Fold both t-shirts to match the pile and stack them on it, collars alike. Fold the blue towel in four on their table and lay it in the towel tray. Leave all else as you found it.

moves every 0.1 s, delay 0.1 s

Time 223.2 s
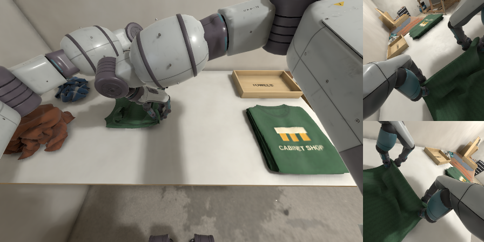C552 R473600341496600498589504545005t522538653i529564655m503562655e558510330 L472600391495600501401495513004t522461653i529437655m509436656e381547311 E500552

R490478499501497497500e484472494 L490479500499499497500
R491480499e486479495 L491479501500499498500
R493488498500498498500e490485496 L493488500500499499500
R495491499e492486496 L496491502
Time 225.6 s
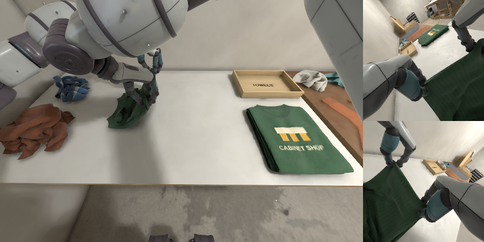C552 R464577341504600500586496550005t522538654i530564655m503562655e543483322 L463577391504600500400504507004t522461653i529437655m509436656e374540307 E500552

R494472499500499498500 L491473501500498497500
R495471499500499497500 L490471500500497497500
R496469499501499497500 L489470500500496497500e492489494
R498469499501497497500 L489469501501496497500e492487494
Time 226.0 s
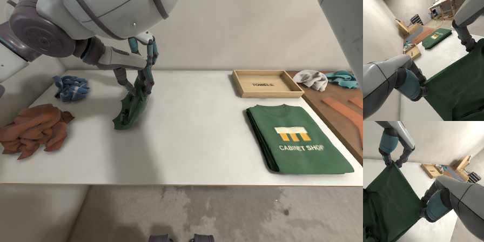C552 R462565341508600501586493551005t522539654i530564655m503562655e541477319 L459565391508600500400508502004t522461653i529437655m509436656e371536305 E500552

R500469499501495496500 L490469501501495496500e491488493
R502470500500494496500 L490470500500493496500
R502470500500493496500 L489470500500493496500
R503469501501493496500 L490469500501493496500
